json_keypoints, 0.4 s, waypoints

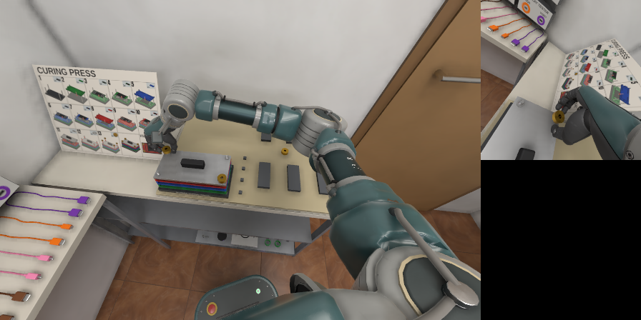R 561 88 109, 2 -1 -100, 55 84 0, 30, tips 15 25 124, 24 70 125, 6 69 125, -10 41 66, -22 39 59. Base. Head -17 53. Camera 124 -24 569, 57 -17 -80, -29 -96 0
{"arm": {"points": [559.3, 89.7, 228.8, 547.7, 67.6, 108.8, 574.8, 109.1, 108.8], "thumb": [14.7, 24.6, 124.3], "index": [24.1, 69.5, 125.2], "middle": [6.0, 68.9, 124.9], "ring": [-9.8, 40.5, 65.7], "little": [-21.5, 39.0, 59.0]}, "base": [0.0, 0.0, 0.000], "head": [-0.299, 0.931]}

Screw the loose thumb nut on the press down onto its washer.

{"arm": {"points": [561.6, 89.3, 229.8, 568.2, 63.8, 110.1, 559.1, 112.7, 109.5], "thumb": [14.7, 24.8, 124.3], "index": [24.1, 69.6, 125.1], "middle": [6.0, 69.9, 124.9], "ring": [-9.6, 40.6, 66.0], "little": [-21.5, 39.0, 59.2]}, "head": [-0.297, 0.931]}
